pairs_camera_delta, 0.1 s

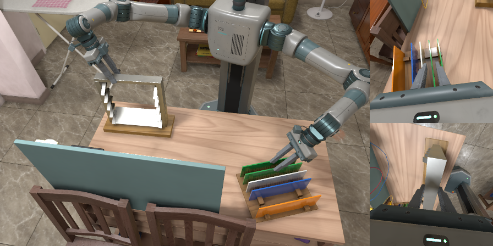R -312 -207 1211, 38 64 67, 14 -75 64, 44. L 375 173 1115, -51 63 58, -20 -74 64, 28. Base. Camera 1110, -4 -65 -76

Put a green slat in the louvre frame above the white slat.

R: position x=+1 y=+6 z=+7 rotation rx=+0.3 ry=-0.3 rz=+0.3 grip=-10 | L: position x=+1 y=+14 z=+18 rotation rx=+0.4 ry=+0.5 rz=-0.4 | base forward=+0 left=+0 turn_left=+0.0
